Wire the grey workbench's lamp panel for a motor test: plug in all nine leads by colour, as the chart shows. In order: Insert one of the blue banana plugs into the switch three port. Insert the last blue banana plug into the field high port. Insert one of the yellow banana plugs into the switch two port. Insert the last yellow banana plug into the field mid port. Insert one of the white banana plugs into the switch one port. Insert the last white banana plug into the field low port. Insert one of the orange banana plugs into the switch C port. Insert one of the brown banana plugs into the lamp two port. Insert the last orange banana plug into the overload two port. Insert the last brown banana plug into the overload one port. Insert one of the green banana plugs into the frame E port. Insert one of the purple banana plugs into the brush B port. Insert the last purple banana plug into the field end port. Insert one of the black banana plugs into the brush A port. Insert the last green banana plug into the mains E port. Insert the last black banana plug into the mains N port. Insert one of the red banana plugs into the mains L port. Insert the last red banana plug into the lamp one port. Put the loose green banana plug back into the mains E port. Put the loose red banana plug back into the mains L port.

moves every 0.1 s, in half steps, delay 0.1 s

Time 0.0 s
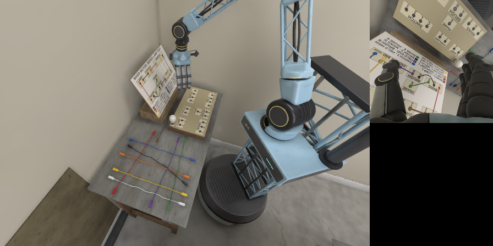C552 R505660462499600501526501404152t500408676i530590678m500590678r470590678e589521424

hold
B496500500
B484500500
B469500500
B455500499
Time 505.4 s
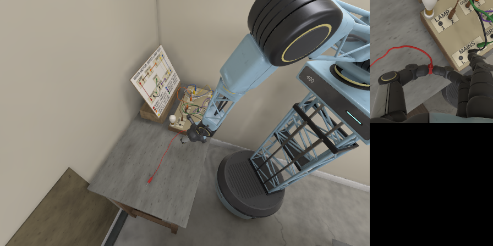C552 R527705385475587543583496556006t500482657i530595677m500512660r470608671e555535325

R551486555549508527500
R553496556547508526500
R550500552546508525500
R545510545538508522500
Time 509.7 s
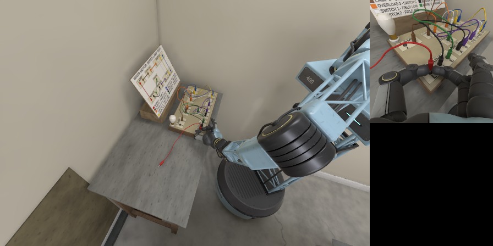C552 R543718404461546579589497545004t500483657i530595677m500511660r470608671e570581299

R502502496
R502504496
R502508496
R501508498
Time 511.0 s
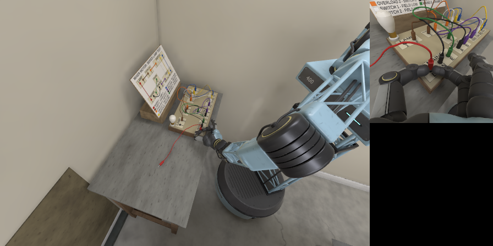C552 R543719404461546579589497545004t500483658i530595677m500511660r470608671e570583299

hold
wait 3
R500500500t500504498m500493497
R500494500t500500499m500499500
R498478504499500497500t500499500m500501500
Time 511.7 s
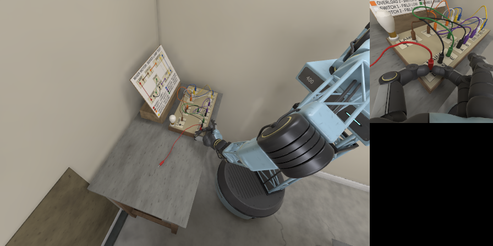C552 R543719404461547579589497545004t500483658i530595677m500511661r470608671e570583299

R495464509500500496500
R492466516500500496500t500498500m500502500
R488476519500500496500t500498500m500502500
R491488513t500495500m500505500
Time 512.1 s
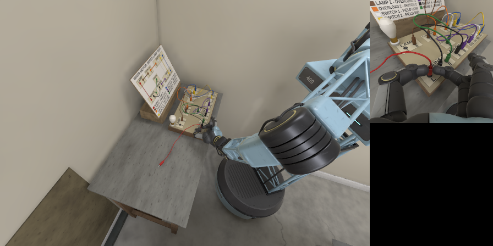C552 R541713406462548579589495546008t500482658i530595677m500513661r470608671e569577300

R497496505499500497500t500497500i500512493m500506499r500507495
Rt500499500i500517491m500504499
Ri500520487r500513490
Ri500516489r500510492
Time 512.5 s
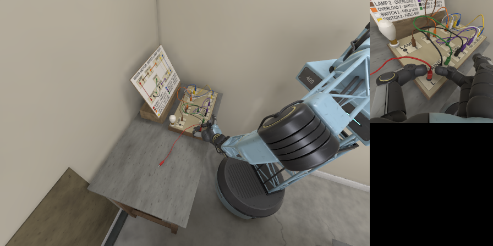C552 R541713407463549579589494546015t500479658i530610668m500518660r470614666e568576300

Ri500513490r500509493
Ri500509493
Ri500506495r500505496
Rt500502500m500499500
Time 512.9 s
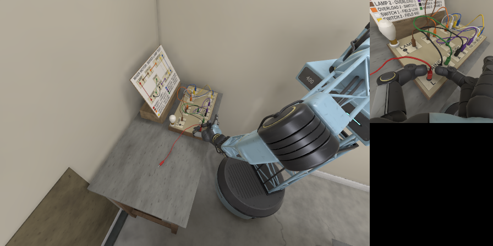C552 R541713407463548579589494546015t500480658i530623658m500518660r470622659e568576300

Rt500505500m500495500r500502498
R498498499
Rt500504500m500495500e495494506
R500500500t500504500m500495500
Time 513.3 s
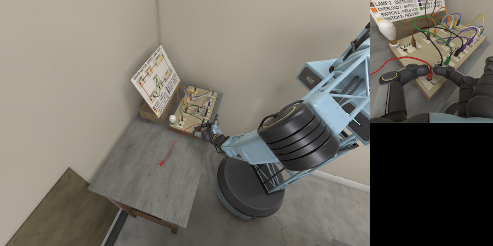C552 R541712406463548579589494546006t500484658i530624657m500513660r470622660e568575301

Rm500495500
Rt500504500m500495500
Rt500499500m500499500
R500500500t500504498i500497503m500492496r500501499
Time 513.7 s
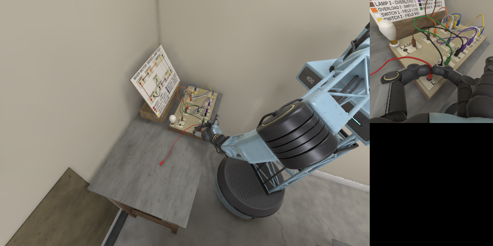C552 R541713407463548579589494546001t500486658i530624657m500510661r470622660e568575301

Rt500508495i500493506m500487492r500496503
Rt500509495m500486492r500493506
Ri500492506r500492506
R500502500i500492506m500487492r500494504
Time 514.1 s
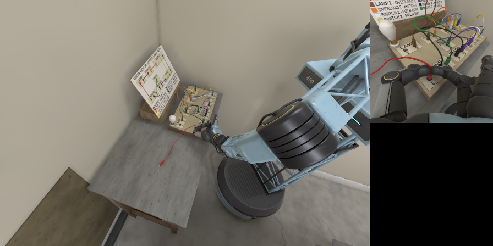C552 R541713407463548579589494546000t500487657i530617663m500508660r470614666e568575301

R500506500i500492506r500495503
R500512500i500492505r500494504
R500516500t500510495i500492505m500485491r500493504
R500518500t500511494i500492505m500483489r500493504
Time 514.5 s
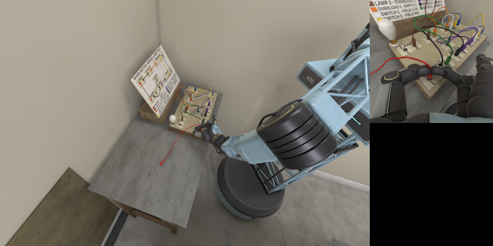C552 R541713407463548579589494546000t500487657i530607670m500508659r470607671e568576301

R500520500t500512493i500492505m500481488
R500520500t500513493i500493504m500479487r500495502
Rr500496502
Rr500495502
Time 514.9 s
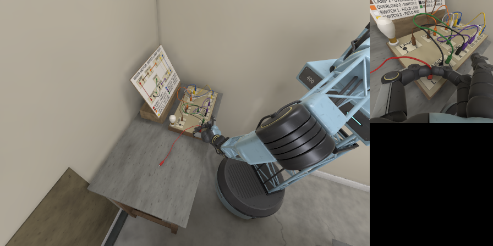C552 R541715407462548579589494546000t500488656i530599675m500508659r470600674e568577302

R500516500i500498501r500495502
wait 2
R500514500t500510494i500502499m500482489r500502499
Rt500502498i500512493m500494495r500514493
R500510500t500492501i500516490m500508500r500522487
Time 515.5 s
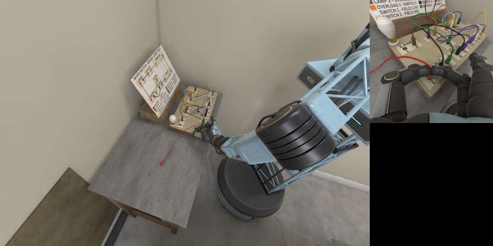C552 R541715407463549579589494546000t500488656i530599675m500508658r470596675e568577302

R501506498t500489502i500522485m500513502r500519488
R503500495t500488503m500514503r500516489
R503494490t500488504i500512491r500511491
R506486483m500503501
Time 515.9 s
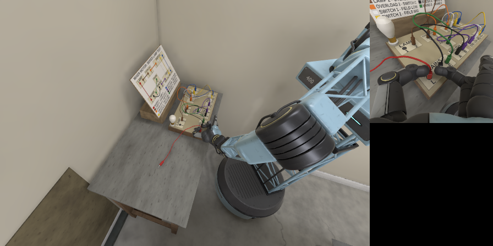C552 R541715406463549579589494546019t500479657i530621660m500521660r470620661e568577301

R513478475t500498501
R519470463t500501500m500499500
R519464454
R514460446496504498500
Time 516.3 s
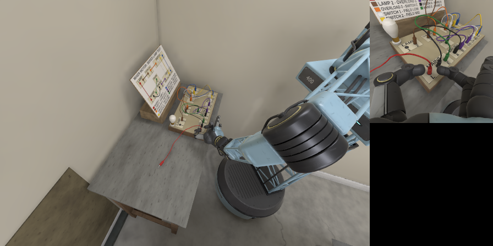C552 R544710400463549579589494546024t500475658i530623659m500522660r470624657e571570296

R505464446491510495500
R483476449481518493500
R464490455471524490500
R451502464468526488500e441408594
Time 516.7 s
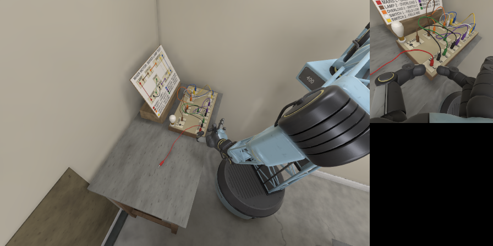C552 R544704389471557577592495539023t500475658i530623658m500522660r470625657e567552302

R449508472465526489500e440424609
R448512474467526490500e439438621
R447512476466526492500
R446514479465526494500
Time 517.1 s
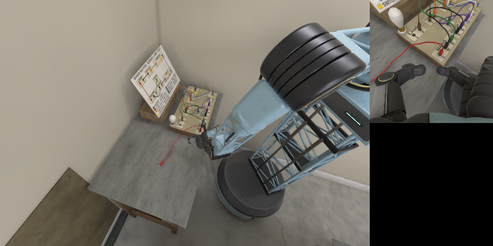C552 R535705382489574566597494523023t500475658i530623658m500522660r470625657e555539324

R448514478464526495500e460468623
R442514473459530497500e468476616
R434516467453532499500e470482630
R430518469453532501500e473488639
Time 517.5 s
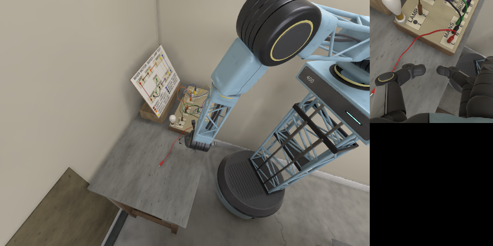C552 R524708375502589546600495505023t500475658i530623658m500522660r470625657e547534347

R437516475456530502500e478500632
R442514473460530504500e483508639
R441516470458530508500e489516647
R438518473457530510500
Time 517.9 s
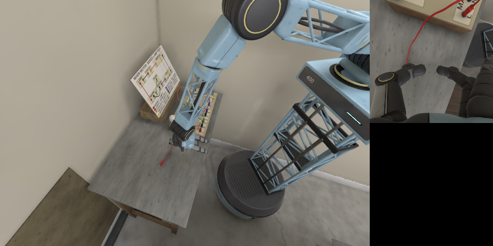C552 R512712368508598519599495485023t500475658i530623658m500522660r470625657e543536373

R435518474456532511500
R432518470454534515500
R429518467452536520500
R428520466451538522500
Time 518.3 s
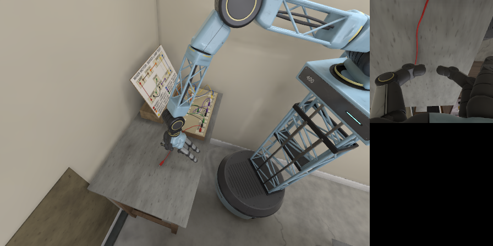C552 R499715360502599489594495465023t500475658i530623658m500522660r470625657e543545400

R430522469455536522500
R443524476465530520500
R460524482473522518500
R479520489483512512500
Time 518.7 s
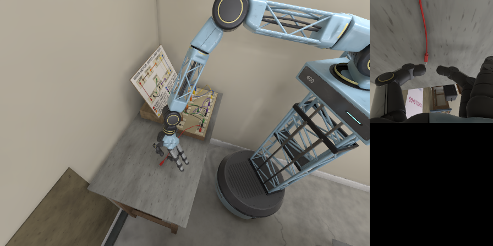C552 R486719353484592465584494446023t500475658i530623658m500522660r470625657e547560419

R489514499492506507500
R496506500
R500504500
hold
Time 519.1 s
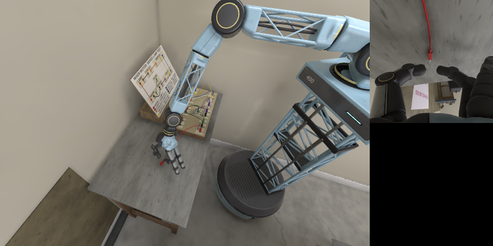C552 R483721352479589460582494443023t500475658i530623658m500522660r470625657e548564422

hold
hold
hold
R501510498
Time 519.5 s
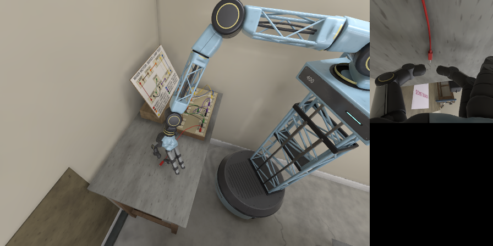C552 R483721352479589460582494443023t500475658i530623658m500522660r470625657e548564423

R500524500
R503540499
R502546501
R500542500
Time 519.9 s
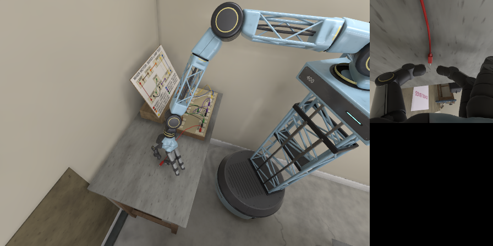C552 R484727352479589460582494443023t500475658i530623658m500522660r470625657e548570422

R500532500
R501520498
R501514498
R500508500
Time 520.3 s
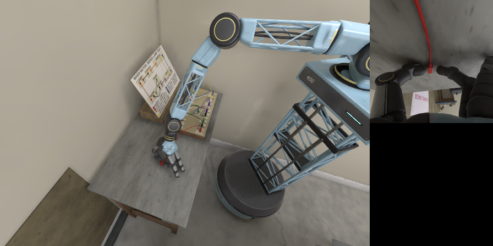C552 R484733352479589460582494443023t500476658i530623658m500522660r470625657e548575422

Ri500502498
Rt500500501
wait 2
Rt500502501i500500499m500496500
Rt500504501m500495500
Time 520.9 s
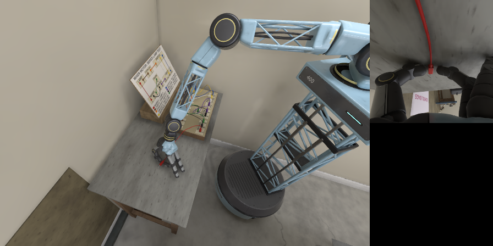C552 R483733352479589460582494443022t500477657i530624657m500522660r470625657e548575422

R503508499m500495500
Rm500495500
Rt500503501m500495500
Rm500495500
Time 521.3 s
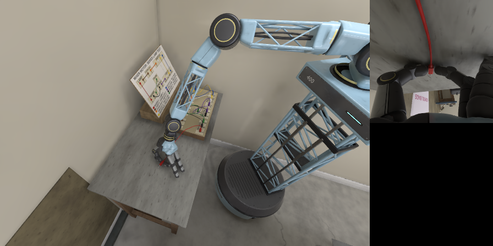C552 R483733352479589460582494443012t500480657i530623658m500516660r470625657e548575422

Rt500503501m500494500
Rt500499500m500497498
Rt500502498i500499501m500493495r500496504
Rt500505497i500495504m500489492r500493506
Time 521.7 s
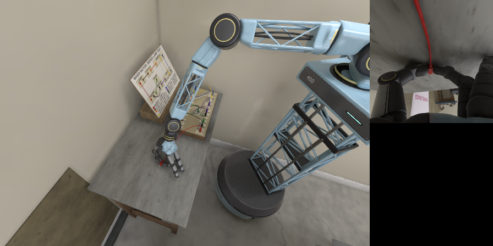C552 R483733352479589460582494443009t500481657i530623659m500513661r470624657e548576422

Rt500507497i500491507m500488493r500493506
Rt500508497i500489509r500492506
R500504500i500489509r500492506
Ri500489508m500488494r500492506
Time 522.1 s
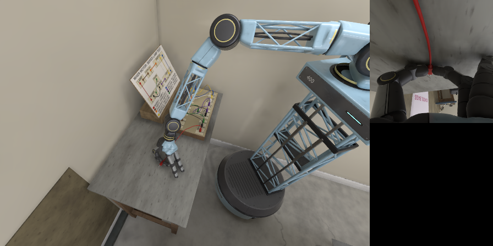C552 R484733352481589460582492443006t500482656i530620662m500511659r470616664e549576423

R497506501502500505500i500489508r500492505
Rr500492505
Ri500492506r500492505
Rr500492505
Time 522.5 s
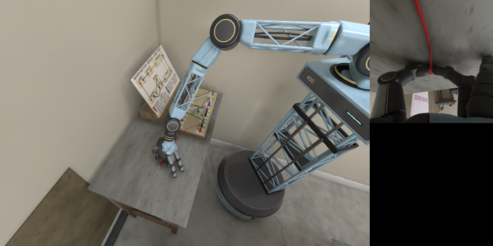C552 R484733352481589459582492443006t500482656i530619662m500511659r470606670e549577423

Rr500492504
hold
R500502500
R500498500i500492506r500497501
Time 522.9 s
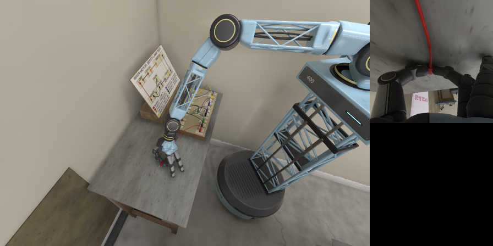C552 R484733352481589459582492443006t500482656i530620662m500511659r470597675e549576423

R500486500
R499470502
R497458501i500492506
R500454500t500505498i500492505m500492496r500499501
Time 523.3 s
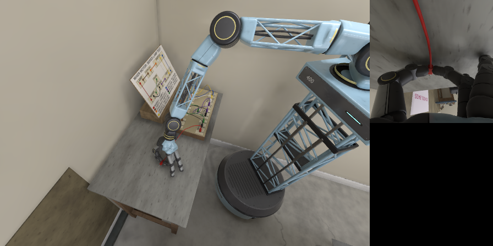C552 R484729352479589460582493443006t500482656i530613667m500511659r470595676e548570423

R501462498t500503499i500492505m500495498
Ri500495503
R500496500t500503499i500495503
R500502500
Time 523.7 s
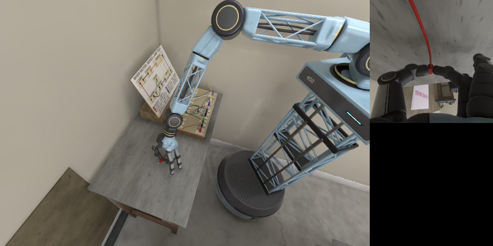C552 R484723352479589460582494443007t500482657i530605672m500512660r470594677e548565423

hold
hold
R504496504503494499500
R509490513506488496500
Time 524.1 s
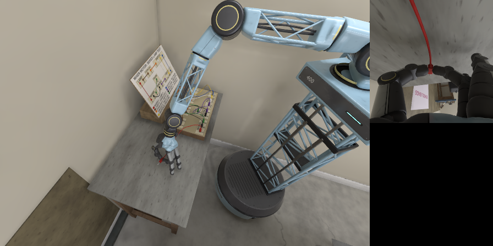C552 R484723352479589460582494444007t500482657i530601674m500512660r470594677e548565423

R514478525513478496500
R523470534520468492500r500500499
R528464541526460488500t500504498e489438465
R534462548531456487500t500505498m500493497e487430451
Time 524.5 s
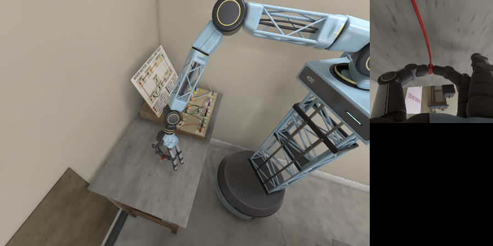C552 R488719358489594467591496459007t500482657i530601674m500512660r470594677e547556420

R533458550534456486500t500505497m500491496e484426434
R534456553537456485500t500506497m500490495e485428423
R535456551541458485500t500507496m500489494e486428408
R535456551545458487500t500508496m500488493e486438399
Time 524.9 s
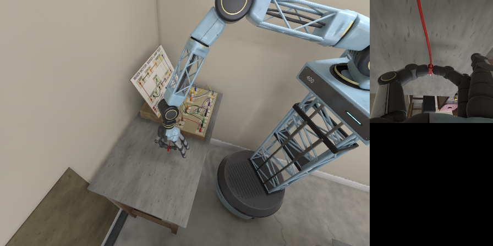C552 R494711369503599489599495487006t500482657i530601674m500512660r470594676e545542406

R535456551547460486500e489442385
R535456551551462488500t500509496m500487493e492450370
R533458550552464490500e496460361
R533460550553466493500e501472357
